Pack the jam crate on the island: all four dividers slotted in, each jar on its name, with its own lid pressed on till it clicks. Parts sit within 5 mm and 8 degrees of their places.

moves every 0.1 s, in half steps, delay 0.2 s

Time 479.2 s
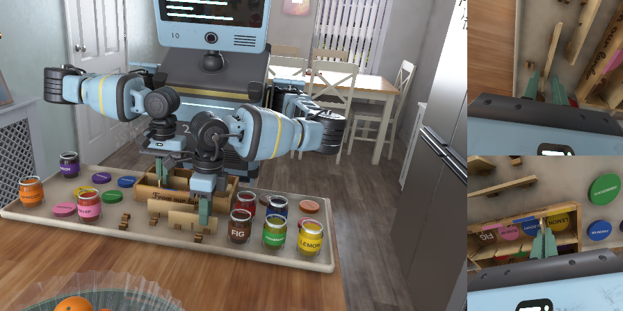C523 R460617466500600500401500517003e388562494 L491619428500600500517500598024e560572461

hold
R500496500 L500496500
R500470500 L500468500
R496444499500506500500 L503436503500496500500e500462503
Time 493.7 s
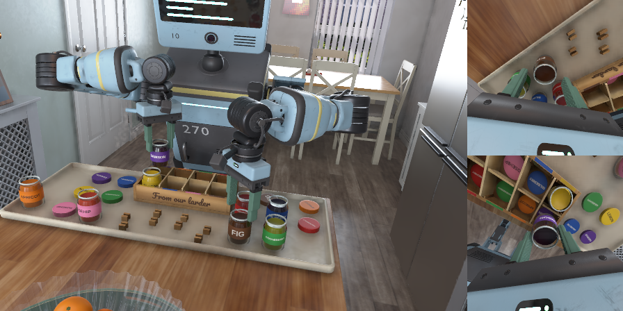C523 R455601482500600500418500443051e380556500 L511609423499600500443500582068e575561466

R500540500 L500518500
R500528500 L500514500
R500514500 L500508500
hold
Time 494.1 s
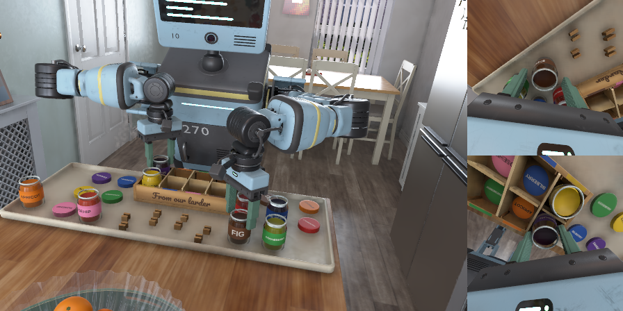C523 R455611482500600500418500443051e380561499 L511613423499600500443500582068e575562465

R499502501503500500517 L500500500500500500472
hold
hold
hold
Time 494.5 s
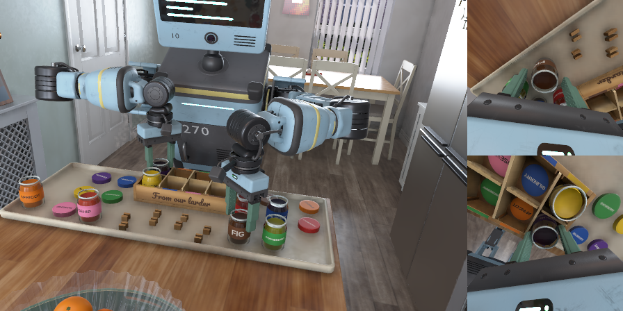C523 R455612482500600500418500443059e380561499 L511614423499600500443500582057e575563465

R500494500 L499496501
R499468499 L499472501
R493442496 L499444504
R460442484497506500500 L495418517
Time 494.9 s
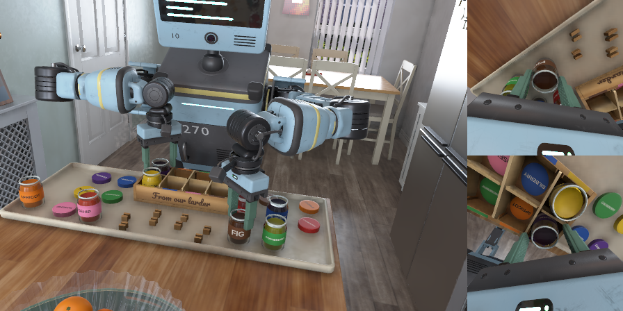C523 R455611482500600501418501443068e380560499 L511613423500600500443500582051e575562465

R423456471499512501500e452486543 L488410533
R400472464500516500500e441496552 L479416554e499454513
R397484461500516500500e442506553 L474434572e502458513
R398492462500516500500e449512548 L472454583e499468510
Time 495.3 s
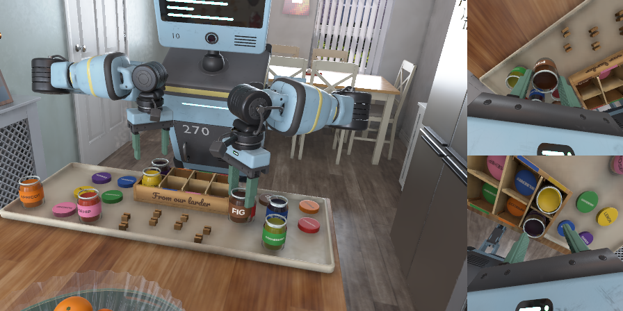C523 R444600478500600500415500448068e371557507 L509597428499600499443500582051e575554467

R400498461500516500500e456516547 L470470590e500476508
R397504461500516500500e462516541 L468482593e496478507
R403512464499516501500e470516535 L469492589
R425526471499512501500 L474510569
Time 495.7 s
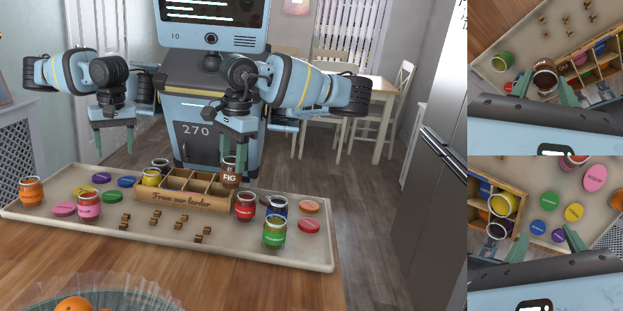C523 R422599469501600500409501458068e361560517 L503588446500600499443500582051e575548469

R454534482499508501500 L484524543
R478522491 L494522519
R494508497
hold
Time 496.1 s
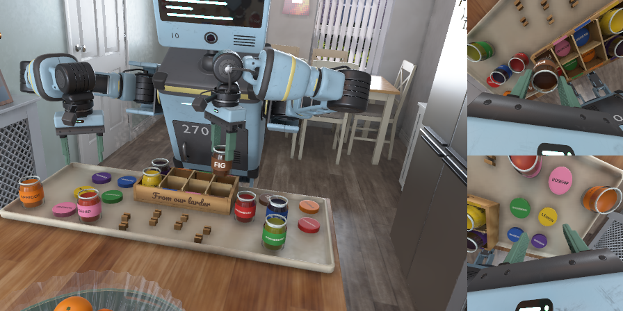C523 R408604464500600500406500466068e358564521 L498591459500600499443500582051e574548469

hold
R501520499 L500522500
R501542499 L501544499
R500560500 L501558499
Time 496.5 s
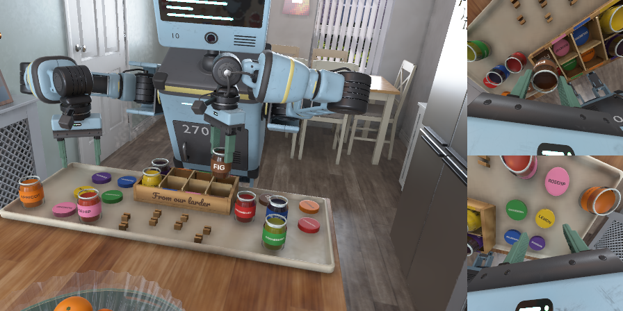C523 R408605464500600499406500466068e357564521 L498591459499600500443500582051e574548469

R501566501 L500558500
R500564503 L501558501
R500554500 L501552501e504520496
R500540500 L500538500
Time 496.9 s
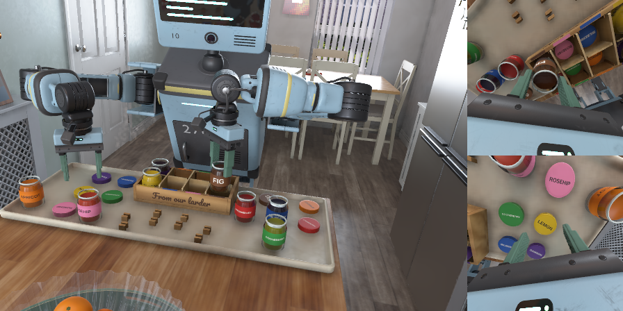C523 R408618464500600500406500466068e357571521 L498604459500600500443500582051e575555467

R501528501 L500526500
R500516500 L500514500
Re501494499
hold
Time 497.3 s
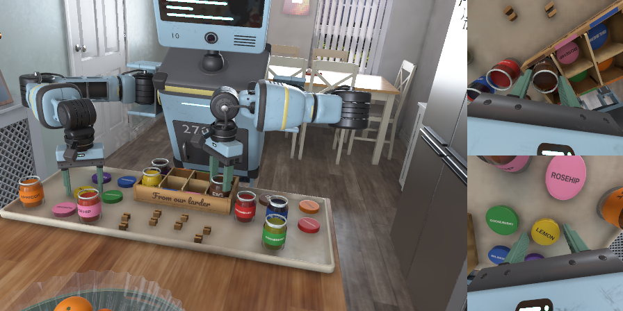C523 R408626464500600500406500466068e356573521 L498612459499600500443500582051e575558466

R500498500500500500474 L500500500501500501517
hold
hold
hold
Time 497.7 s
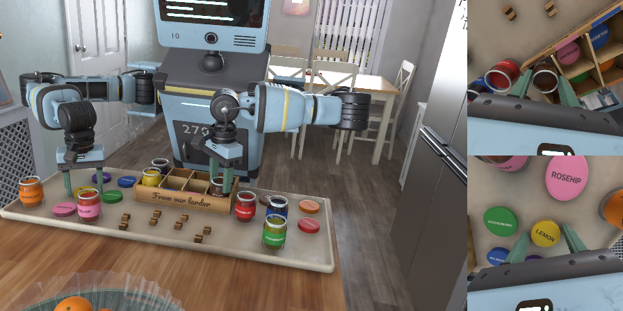C523 R408626464500600500406500466054e356572521 L498612458499600500443499582064e575558466

R501496501 L500496500
R507472501500498500500 L500476500
R518448501 L504452498
R545434501500492500500 L525440488
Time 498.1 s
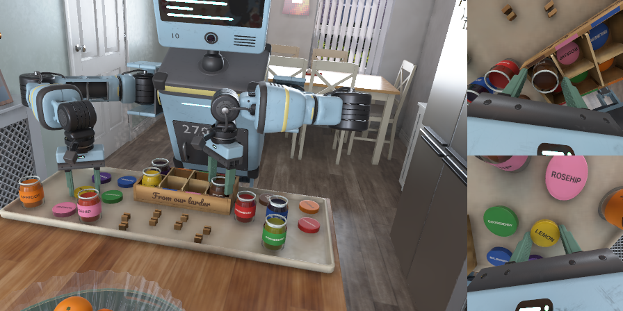C523 R408625464500600500406500466053e357571521 L498611459499600500443499582068e575557467

R569434502500488500500 L550442476
R585438503501486501500 L571460465e552490524
R589442504503486500500e548462452 L581480460e562498528
R591446505501484499500e552458453 L586494457
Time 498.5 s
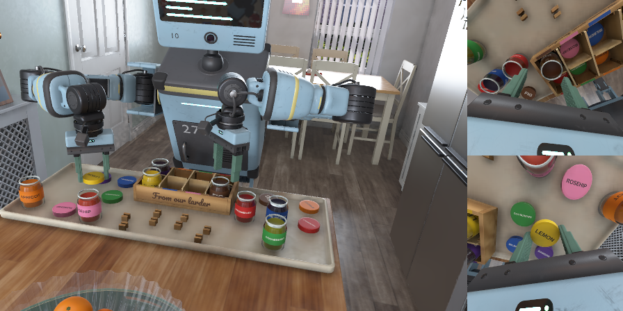C523 R419612464500600499409500459053e363565514 L505599455499600500443499582068e583554470

R591450505500484500500e558462453 L585500459
R594456505500484500500 L584510460
R592462504500486500500 L579520462
R571486503500488500500 L559530473
